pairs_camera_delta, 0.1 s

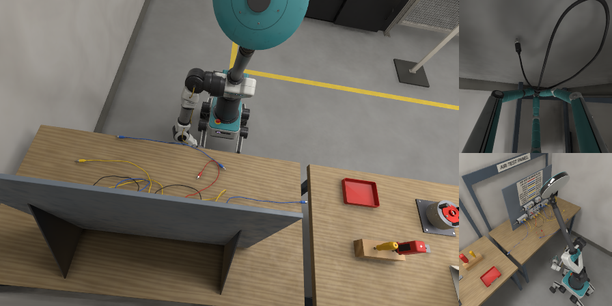R -369 197 1903, -89 41 19, 14 65 -75, 11, tips 0 -8 200, 6 12 198, -12 9 199. Base. Camera 1964, 13 -44 -89

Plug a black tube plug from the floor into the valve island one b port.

position x=-2 y=+0 z=-1 rotation rx=+0.7 ry=-0.5 rz=-2.5 grip=-11 thumb thumb_x=+0 thumb_y=+13 thumb_z=-5 index index_x=-11 index_y=-14 index_z=-6 middle middle_x=+2 middle_y=-1 middle_z=-1 | base forward=+0 left=+0 turn_left=+0.0
